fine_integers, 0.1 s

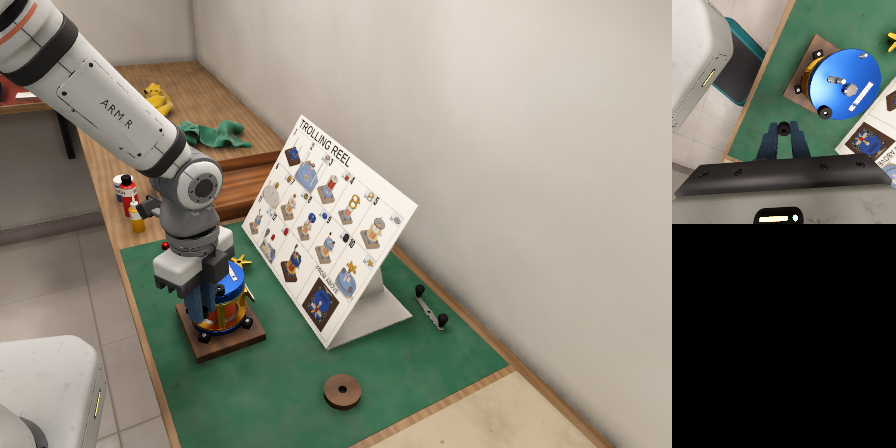R 326 175 940, 0 0 -100, 65 76 0, 17. Base. Camera 365 -365 1450, 23 80 -55, 97 -23 7
32555,17475,94022,10921,29453,5,1666,0,0,0

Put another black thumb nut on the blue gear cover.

32787,19397,96604,5236,30974,5,0,-1,1,0
